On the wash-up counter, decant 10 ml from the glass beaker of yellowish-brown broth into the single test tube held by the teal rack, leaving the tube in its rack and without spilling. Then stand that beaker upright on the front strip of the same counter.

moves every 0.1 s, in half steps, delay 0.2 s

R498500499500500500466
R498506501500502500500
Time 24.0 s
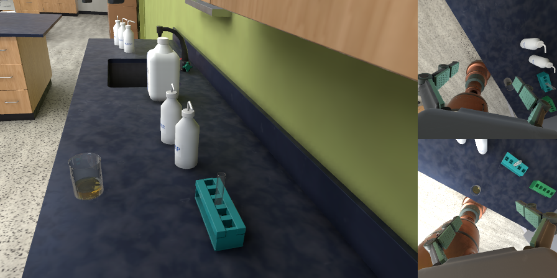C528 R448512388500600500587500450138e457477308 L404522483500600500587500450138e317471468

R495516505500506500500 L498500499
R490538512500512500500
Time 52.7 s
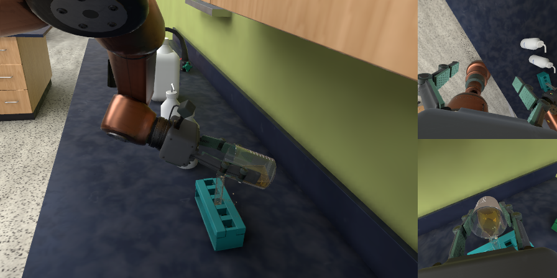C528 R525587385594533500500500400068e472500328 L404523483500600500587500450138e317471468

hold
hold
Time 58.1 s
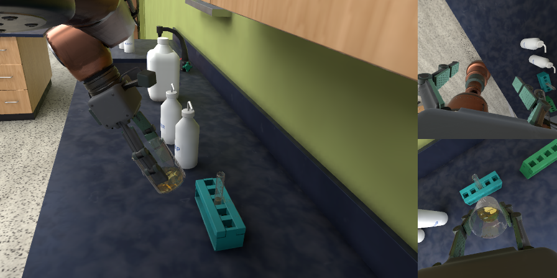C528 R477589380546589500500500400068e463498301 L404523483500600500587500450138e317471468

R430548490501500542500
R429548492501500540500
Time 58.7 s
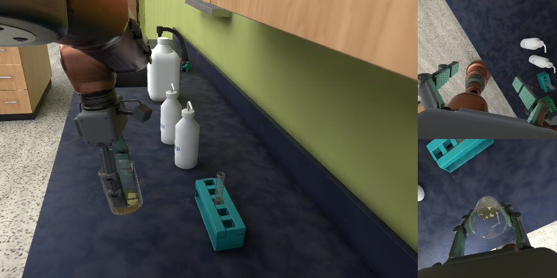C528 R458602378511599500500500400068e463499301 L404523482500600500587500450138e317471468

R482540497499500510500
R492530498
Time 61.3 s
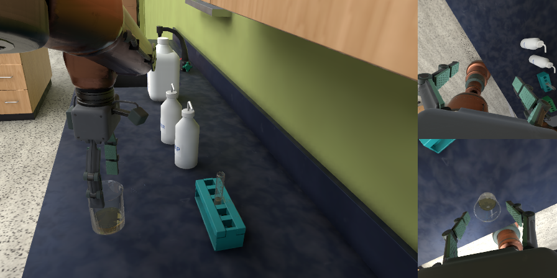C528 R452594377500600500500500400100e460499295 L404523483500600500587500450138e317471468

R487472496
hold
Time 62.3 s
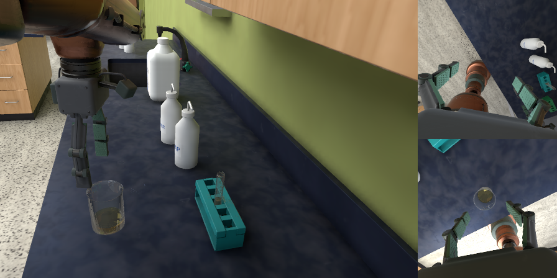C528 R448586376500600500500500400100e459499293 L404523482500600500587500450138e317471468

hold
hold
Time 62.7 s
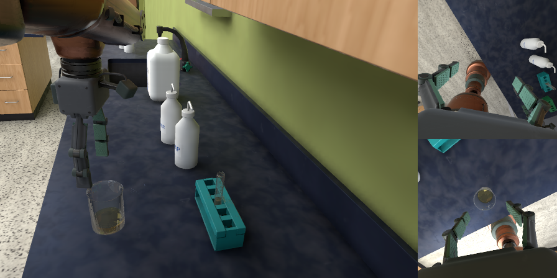C528 R448586376500600500500500400100e459499293 L404523483500600500587500450138e317471468

hold
hold
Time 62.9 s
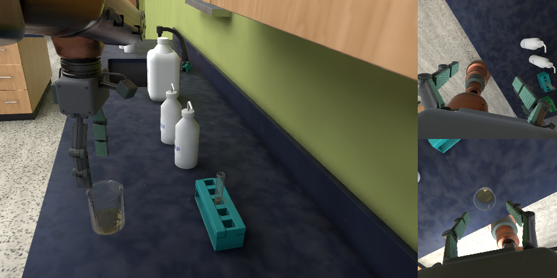C528 R448586376500600500500500400100e459499293 L404523483500600500587500450138e317471468

hold
hold
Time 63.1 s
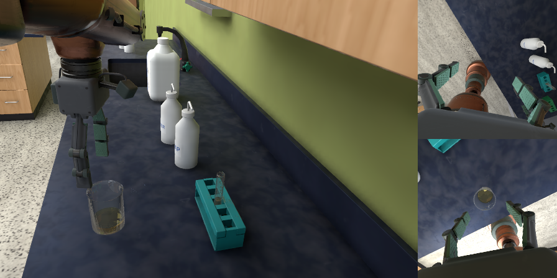C528 R448586376500600500500500400100e459499293 L404523483500600500587500450138e317471468

hold
hold
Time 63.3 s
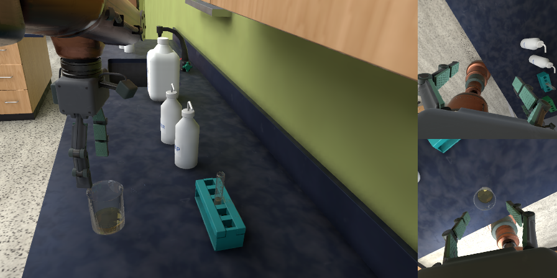C528 R448586376500600500500500400100e459499293 L404523483500600500587500450138e317471468

done
